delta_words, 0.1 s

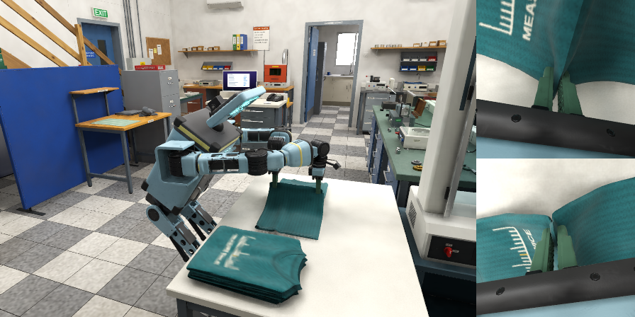R 372 605 1299, 5 100 -3, -35 -1 -94, 7. L 177 605 1371, 1 100 0, -34 0 -94, 8. Base. Camera 696, 0 32 95, 100 1 0

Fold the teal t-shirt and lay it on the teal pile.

R left 3 up 25 away 1 tipaway 0 close 7 L left 3 up 25 close 8 B500500500
